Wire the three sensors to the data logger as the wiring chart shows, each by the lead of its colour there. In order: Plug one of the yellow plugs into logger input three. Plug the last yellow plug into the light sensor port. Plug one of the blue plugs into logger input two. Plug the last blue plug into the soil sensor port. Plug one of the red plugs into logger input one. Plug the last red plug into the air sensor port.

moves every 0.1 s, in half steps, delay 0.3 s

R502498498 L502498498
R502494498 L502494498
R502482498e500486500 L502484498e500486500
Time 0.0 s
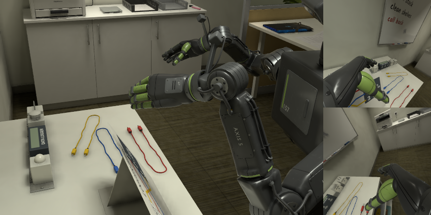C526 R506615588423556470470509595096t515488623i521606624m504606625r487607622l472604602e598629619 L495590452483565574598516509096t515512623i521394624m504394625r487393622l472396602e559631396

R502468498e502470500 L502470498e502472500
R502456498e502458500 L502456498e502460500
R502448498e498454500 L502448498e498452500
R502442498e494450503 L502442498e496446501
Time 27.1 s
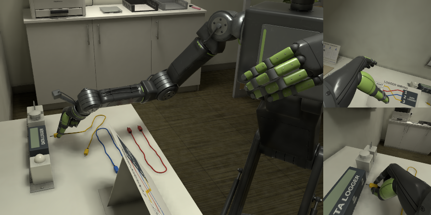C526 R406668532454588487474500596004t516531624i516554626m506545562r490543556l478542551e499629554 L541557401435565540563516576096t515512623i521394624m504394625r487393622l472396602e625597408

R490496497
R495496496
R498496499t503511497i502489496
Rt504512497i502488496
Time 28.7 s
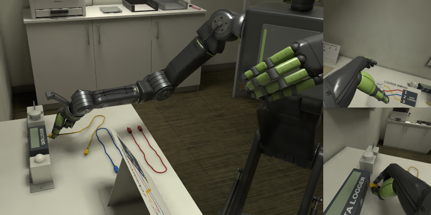C526 R402668530453588488475500597002t515532624i517554626m506545563r490543556l478542551e496627550 L541557401435565540563516576096t515512623i521394624m504394625r487393622l472396602e625597408

hold
hold
hold
R500496500t503511497i501488496
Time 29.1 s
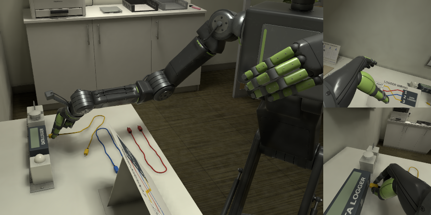C526 R402668530453588488475500597002t515532624i517554626m506545563r490543556l478542551e496627550 L541557401435565540563516576096t515512623i521394624m504394625r487393622l472396602e625597408

R504498501500500500500t499500500i500499500
R513498506t500498500i500502500
R524500509t500496500i500503500
R528504509t500495500i499510499m500499503r500499502l500499501e514508521
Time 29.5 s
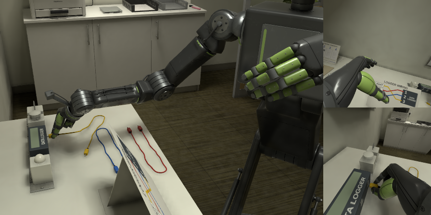C526 R402668530453588488475500597004t515531624i516555626m506545563r490543556l478542551e496627551 L541557401435565540563516576096t515512623i521394624m504394625r487393622l472396602e625597408

R525506507i499510499m500499505r501496503l500499503e510506516
R515504504t500501500i499506499m500500503r500499505e505504507
Rt500504500i500501500m500500507r500499504l501499506
Ri500499500r500501505
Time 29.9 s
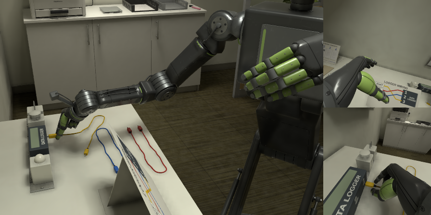C526 R406669532454588488475500597012t515526624i516563626m506544566r490541557l478541552e499629555 L541557401435565540563516576096t515512623i521394624m504394625r487393622l472396602e626597408

Rm500500505l500500503
Rr500500502l500500502
Rm500500502r500500502
Rt500505500i500495500r500499502l501499501
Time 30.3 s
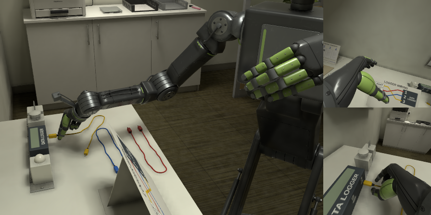C526 R407670532454588488475500597009t515530624i516564625m507544573r490541563l478540558e500629555 L541557401435565540563516576096t515512623i521394624m504394625r487393622l472396602e625597408

R501498498
R500498497t499505500i500495500
Rt500505500i501495500
R501496498500500503500t500505500i501495500
R498496499t500505500i501495500
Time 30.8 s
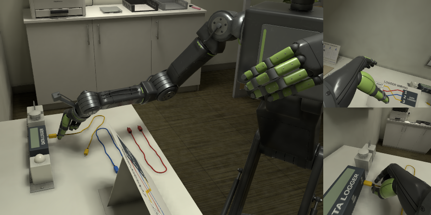C526 R407670531454588488475500597002t515534625i516559626m507544575r490540566l479539559e500629555 L541557401435565540563516576096t515512623i521394624m504394625r487393622l472396602e625597408

R495496496499500502500i500495500
R495494496t501506498i501494498m500500499
R497494498t502513496i502487495m500500497r500500497l500500498
R497494498t503517494i503483493l501500497
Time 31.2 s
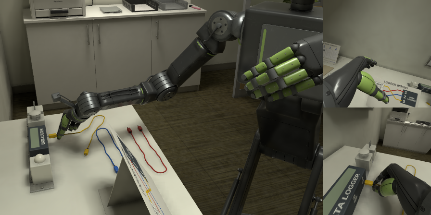C526 R406670531453587488475500597000t514538625i516555626m507544575r490540566l479539559e499629554 L541557401435565540563516576096t515512623i521394624m504394625r487393622l472396602e625597408

R497494498499498502500t503518494i503481493m500500497r500500497
Rt504519493i504480492m500500497r500500497l501501497
Rt504520492i503477490m500500497r500500497
Rt503521491i501477489m500500497r500500497l500500498
